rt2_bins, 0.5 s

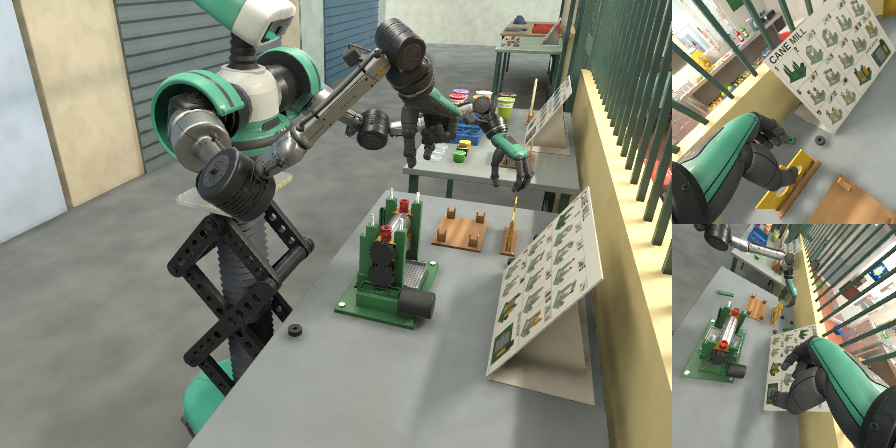R 498 -223 421, -1 -1 -100, 33 94 -1, 21, tips 15 22 125, 15 71 125, 7 44 74, -10 40 66, -21 39 60. L 632 287 195, 0 -15 -99, -91 42 -6, 41, tips 15 -20 124, 21 -75 126, 4 -78 125, -12 -81 122, -27 -81 109. Base. Camera 670 -1058 706, -33 83 -44, 93 36 -1

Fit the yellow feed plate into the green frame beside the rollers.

0 128 128 128 128 128 128 200 128 128 128 128 128 128 128 128 128 128 128 128 128 128 128 149 163 114 105 134 176 192 128 124 127 128 133 127 128 132 127 128 136 128 128 134 128 128 128 128
